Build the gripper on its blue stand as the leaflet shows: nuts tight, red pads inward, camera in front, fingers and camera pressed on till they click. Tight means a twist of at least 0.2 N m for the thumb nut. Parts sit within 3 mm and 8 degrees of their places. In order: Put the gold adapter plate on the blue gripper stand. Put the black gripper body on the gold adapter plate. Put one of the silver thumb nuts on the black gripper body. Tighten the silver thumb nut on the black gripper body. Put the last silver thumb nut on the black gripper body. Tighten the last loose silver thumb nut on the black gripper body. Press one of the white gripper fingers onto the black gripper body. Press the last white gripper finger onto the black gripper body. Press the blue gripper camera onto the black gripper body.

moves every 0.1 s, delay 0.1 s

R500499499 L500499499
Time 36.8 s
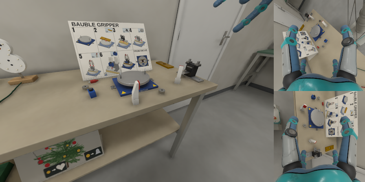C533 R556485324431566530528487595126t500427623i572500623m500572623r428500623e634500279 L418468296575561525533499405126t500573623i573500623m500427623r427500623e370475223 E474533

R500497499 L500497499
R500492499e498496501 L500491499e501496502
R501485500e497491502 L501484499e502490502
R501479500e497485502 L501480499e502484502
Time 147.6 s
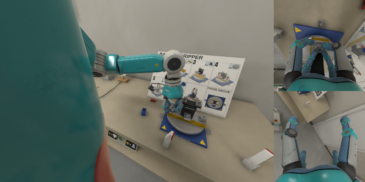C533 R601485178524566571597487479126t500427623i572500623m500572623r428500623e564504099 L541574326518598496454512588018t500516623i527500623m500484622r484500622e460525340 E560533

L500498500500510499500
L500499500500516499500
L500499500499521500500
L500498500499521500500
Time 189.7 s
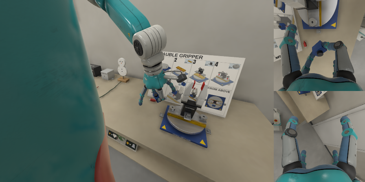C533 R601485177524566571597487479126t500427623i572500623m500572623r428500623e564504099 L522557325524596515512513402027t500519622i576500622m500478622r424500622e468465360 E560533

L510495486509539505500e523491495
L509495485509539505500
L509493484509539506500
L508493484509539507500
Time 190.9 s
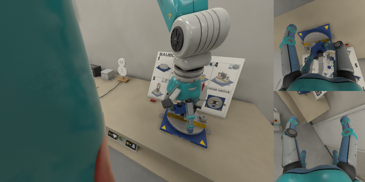C533 R601485178524566571597487479126t500427623i572500623m500572623r428500623e564504099 L537554303514598517402512514027t500519622i576500622m500478622r424500622e508449339 E560533

L518512486507530509500
L517512498505522506500
L517508515502511503500
L515504525501504501500
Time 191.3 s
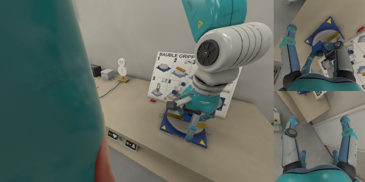C533 R601485177524566571597487479126t500427623i572500623m500572623r428500623e564504099 L545559303510597520411500545027t500519622i576500622m500478622r424500622e515450332 E560533

L512501525
L508500517
hold
hold
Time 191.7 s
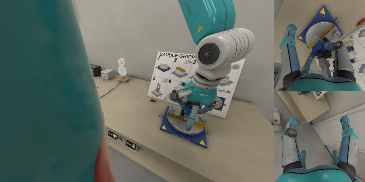C533 R601485178524566571597487479126t500427623i572500623m500572623r428500623e564504099 L549560311510597520411500546027t500519622i576500622m500478622r424500622e514451334 E560533

hold
hold
L499499499500500498500t500472481m500542465
L499500498500500497500
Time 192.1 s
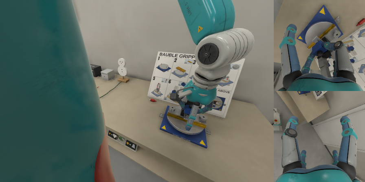C533 R601485178524566571597487479126t500427623i572500623m500572623r428500623e564504099 L549560310512597520411501546027t500519622i576500622m500478622r424500622e513451334 E560533

L499502498
L500504499
L500503500
hold
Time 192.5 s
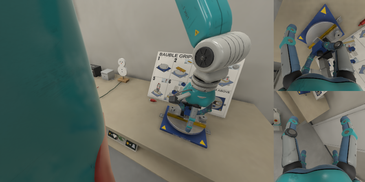C533 R601485178524566571597487479126t500427623i572500623m500572623r428500623e564504099 L549562310513597520411502546027t500519622i576500622m500478622r424500622e514452335 E560533

hold
hold
hold
L500499499501500500500
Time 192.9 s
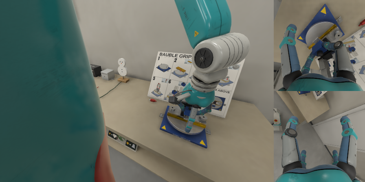C533 R601485178524566571597487479126t500427623i572500623m500572623r428500623e564504099 L549562310513597520411502546027t500519622i576500622m500478622r424500622e514452335 E560533

L500500499e505499494
L500501499501500500500e504501496
L500503499e502503499
L499504499
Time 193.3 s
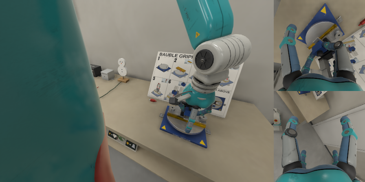C533 R601485177524566571597487479126t500427623i572500623m500572623r428500623e564504099 L549563310513597521411502546027t500519622i576500622m500478622r424500622e515453333 E560533

L499504499
L499504499
L499504500
L500504500
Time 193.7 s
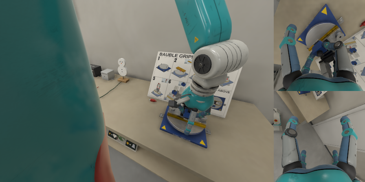C533 R601485178524566571597487479126t500427623i572500623m500572623r428500623e564504099 L549565310513597522411502546027t500519622i576500622m500478622r424500622e516455333 E560533

L500505499
L499505499
L499505499
L499507499
